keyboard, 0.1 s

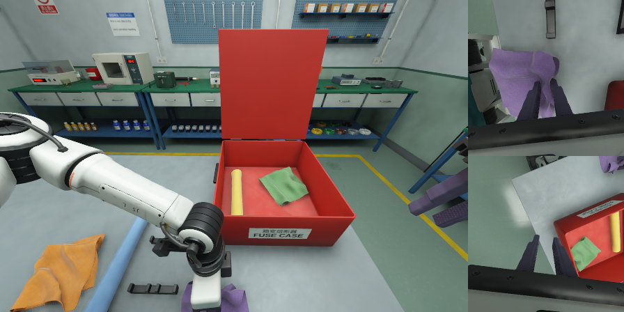R 376 264 177, -14 98 14, -85 -19 50, 30. L -49 501 104, 1 99 -14, -8 14 99, 24. Base. Head 0 36. Camera 1316, 0 59 81, 100 0 0

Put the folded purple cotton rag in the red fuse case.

L> s2 x10
